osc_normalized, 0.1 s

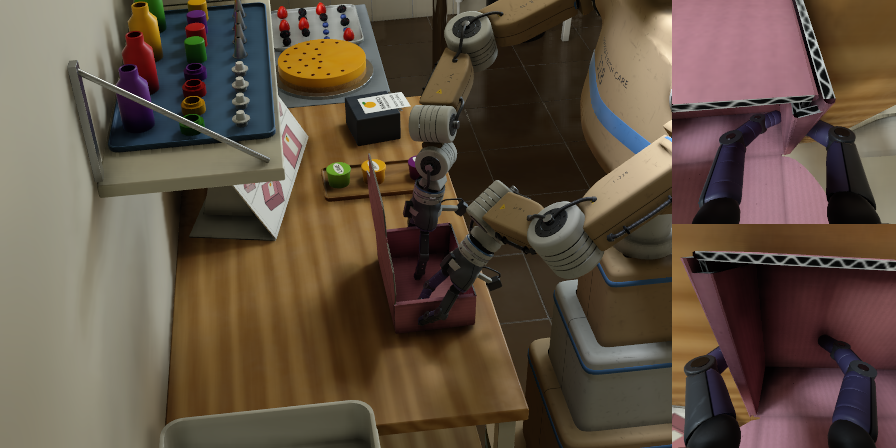R 437 -79 19, 19 1 -98, -3 100 1, 81, tips 0 -48 146, 0 49 147. L 451 112 36, 62 10 -78, -7 100 7, 6, tips 0 13 145, 0 -9 144. Base. Camera 660 1455 1237, -4 -81 -59, -99 9 -6

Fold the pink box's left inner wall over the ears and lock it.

[0.000, 0.000, 0.000, 0.000, 0.000, 0.000, -0.22, 0.000, 0.000, 0.000, 0.000, 0.000, 0.000, 0.000, -0.002, -0.018, -0.025, -0.046, -0.016, 1.00, 0.000, 0.000, 0.000, 0.000, 0.006, 0.001, 0.000, 0.000, 0.000]
